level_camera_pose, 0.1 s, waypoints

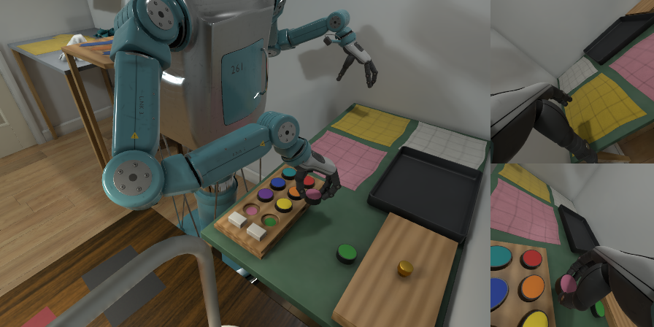R 166 485 523, 1 100 -1, 99 -1 10, 35, tips 15 21 124, 21 71 125, 4 71 125. L 408 408 1052, 0 100 0, -84 0 54, 96, tips 15 12 123, 21 -106 124, 4 -106 125. Base. Camera 552, 0 60 80, 100 1 0
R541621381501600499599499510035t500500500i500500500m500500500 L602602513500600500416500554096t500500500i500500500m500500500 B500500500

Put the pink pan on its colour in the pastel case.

R523622374500600500600500509020t501510498i500493499m500497499
